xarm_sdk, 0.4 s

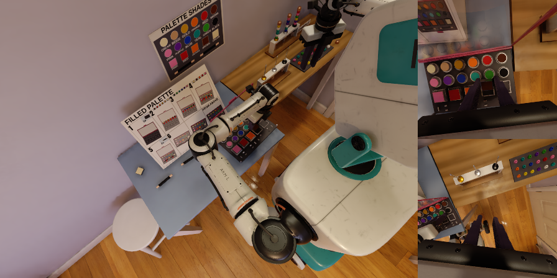R 400 -340 232, 0 0 -100, -41 -91 0, 30. L 413 -75 31, 14 3 -99, 10 -99 -1, 37. Base. Camera 115 289 857, 41 -16 -90, -60 -79 -13
right.set_servo_cartesian([399.6, -339.5, 231.7, -179.8, 0.2, -24.5])
right.set_gripper_position(197)
left.set_servo_cartesian([413.1, -75.4, 31.2, -179.3, -8.1, 5.8])
left.set_gripper_position(248)
base.move(0.0, 0.0, 0.0)

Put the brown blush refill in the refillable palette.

right.set_servo_cartesian([399.7, -339.9, 231.4, -179.8, 0.1, -24.5])
left.set_servo_cartesian([415.0, -76.0, 31.4, -180.0, -8.0, 5.9])
left.set_gripper_position(241)
